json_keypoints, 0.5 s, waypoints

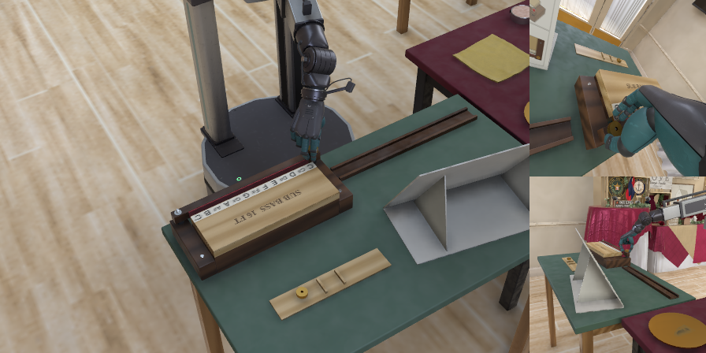R 655 -231 102, -1 0 -100, 68 -74 -1, 36, tips 15 22 123, 22 73 123, 4 73 123, -9 31 78, -18 32 70. Base. Camera 1779 -904 1334, -64 30 -71, 48 87 -7
{"arm": {"points": [656.9, -230.6, 222.0, 636.6, -210.1, 102.2, 674.2, -251.1, 101.7], "thumb": [15.3, 22.5, 122.7], "index": [21.9, 73.5, 123.0], "middle": [4.3, 72.6, 123.1], "ring": [-9.0, 31.0, 78.0], "little": [-18.5, 31.9, 69.8]}, "base": [0.0, 0.0, 0.000]}

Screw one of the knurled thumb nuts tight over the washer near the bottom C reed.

{"arm": {"points": [657.6, -230.9, 221.8, 649.4, -223.5, 101.9, 662.9, -238.3, 101.7], "thumb": [21.4, 59.2, 110.0], "index": [21.1, 46.4, 115.9], "middle": [4.3, 49.5, 113.1], "ring": [-9.1, 30.9, 77.6], "little": [-17.9, 32.7, 69.8]}, "base": [-0.3, 0.1, 0.000]}
